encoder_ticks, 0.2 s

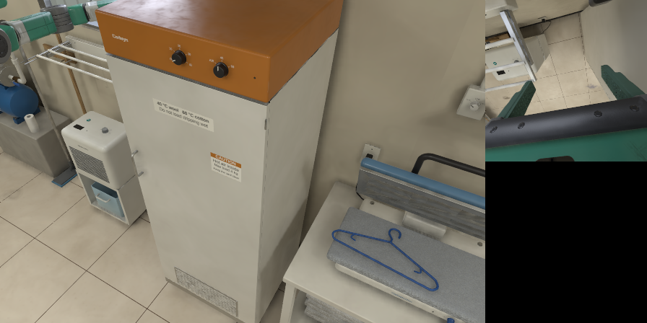R joints -20 80 81 63 -77 -94 -42, 623 -115 437, 0 0 -100, 0 -100 0, 110. Torso joints 481. Base. Camera -565 -1276 1232, 64 36 -68, 50 -87 0
1818,2961,2964,2769,1171,978,1571,110,481,0,0,2048

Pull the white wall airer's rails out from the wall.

1810,2944,2952,2782,1181,987,1564,110,481,0,0,2048
